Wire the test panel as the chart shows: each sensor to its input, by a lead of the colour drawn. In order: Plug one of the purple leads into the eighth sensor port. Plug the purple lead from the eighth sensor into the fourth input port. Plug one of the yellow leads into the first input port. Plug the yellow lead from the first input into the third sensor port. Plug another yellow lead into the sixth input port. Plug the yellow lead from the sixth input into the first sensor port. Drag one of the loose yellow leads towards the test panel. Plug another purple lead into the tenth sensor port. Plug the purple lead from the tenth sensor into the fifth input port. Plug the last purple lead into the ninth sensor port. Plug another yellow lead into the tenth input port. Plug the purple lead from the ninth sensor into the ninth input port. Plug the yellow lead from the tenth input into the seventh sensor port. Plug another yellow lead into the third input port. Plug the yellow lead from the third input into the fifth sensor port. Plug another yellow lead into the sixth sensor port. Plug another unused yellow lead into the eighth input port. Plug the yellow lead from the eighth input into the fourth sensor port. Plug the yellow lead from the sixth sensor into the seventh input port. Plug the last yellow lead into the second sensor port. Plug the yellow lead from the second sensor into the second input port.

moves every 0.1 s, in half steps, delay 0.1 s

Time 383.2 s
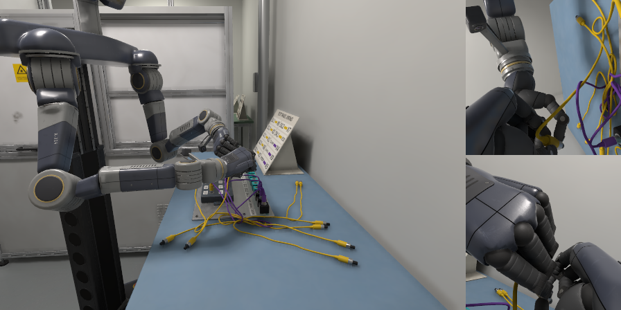C514 R509559448544561565567429521003t517534606i518558609m506546563r490543556l478542550e395553392 L503554448579552467537503593002t516465624i516441625m506454562r490457556l478459551e419563526

hold
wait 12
Rt500507496
hold
Rt500504498i501495498
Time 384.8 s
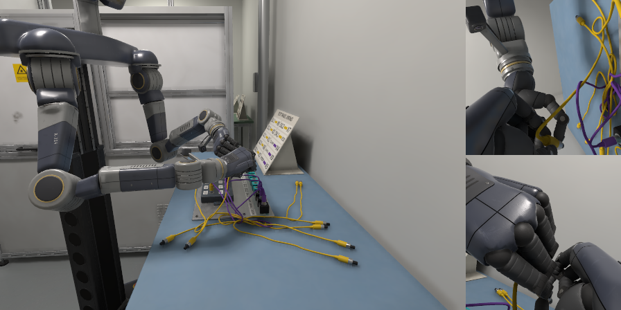C514 R509559448544561565567429521003t517534606i518558609m506546563r490543556l478542550e395553392 L503554448579552467537503593002t516465624i516442625m506454562r490457556l478459551e419563526

Rt500501500i500499499 Lt502487496i501513496
Rt500498501i500501500 Lt502486495
Rt501497501i500502500 Li502514495
Rt501496500i500503500
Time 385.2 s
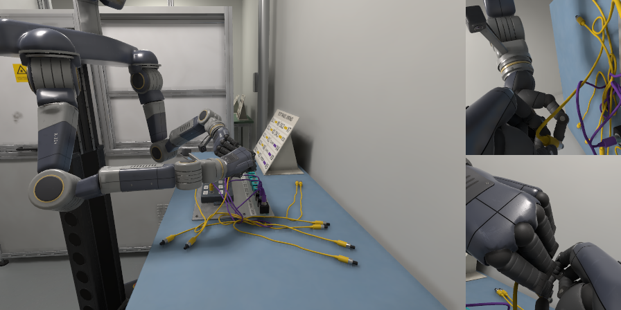C514 R509559448545561565567429521004t517533606i518559609m506546563r490543556l478542550e395553392 L503554448579552467537503593002t516465624i516441626m507454562r490457556l478459551e419563526

Rt500494499i499507499m500500501r500499501l500500501
Rt500496500m500499505r500498504l501498504
Rt500499500m500498507l501498506
R499498499m500498508r500499507l500499503
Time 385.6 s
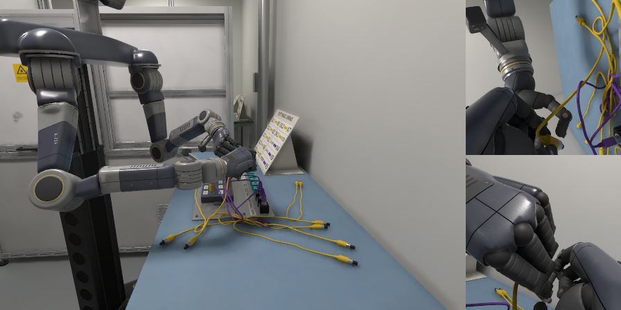C514 R509559448544561565567429521013t517527606i517565608m506545565r490542557l478541552e395553392 L503554448579552467537503593002t516465624i516441626m507454562r490457556l478459551e419563526

R498496490m500500505l501498503
R500494476i500498499m500500504r500499505l501499504
R500490457t500504499i501496498m500500501r500500502l501500503
R491488444497504500500t500501500i500499500m500500502r500500502l500500502e487490478 L500498503
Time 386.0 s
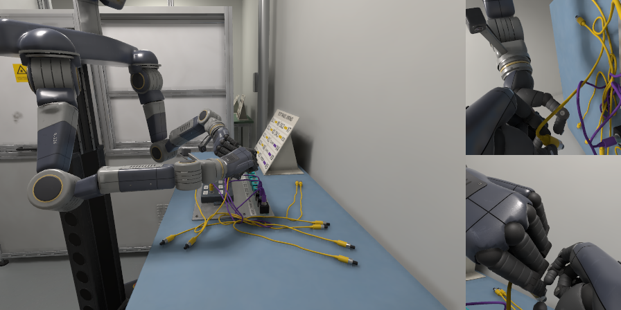C514 R509558446545561565567429521012t517528606i517566608m506544573r490540564l479539557e395553391 L503554449579552467537503593002t516465624i516441626m507454562r490457556l478459551e419563526

R469494438487514502500t500504499i500497499m500500499r500500499l500501500e456490472 L502496510500496503500
R453500445481522507500t500499501i500501501m500500501r500500501l500500501 L505494515502492507500
R455502463479524508500 L507492517504488511500
R463502478479522508500r500500501 L508494515505484515500
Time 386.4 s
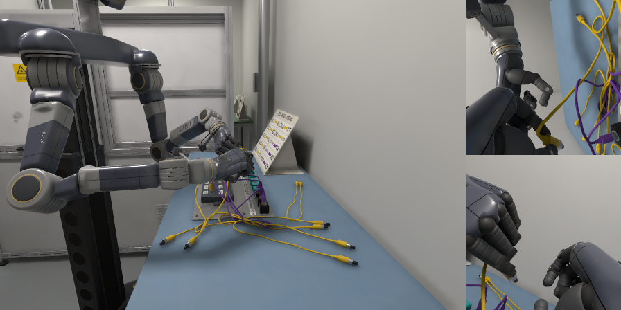C514 R505558434548566558570431520008t517531606i518564607m506543573r490540565l479539559e386551386 L504554450578554469535504594002t516465624i516441626m507454562r490457556l478459551e420563526

R466504484482522508500 L508498515505482515500
R467504486483520507500e463500502 L510498516504482517500t500487496
R465504488481522510500 L511498518504480520500
R465506485480526514500 L513498522504476525500
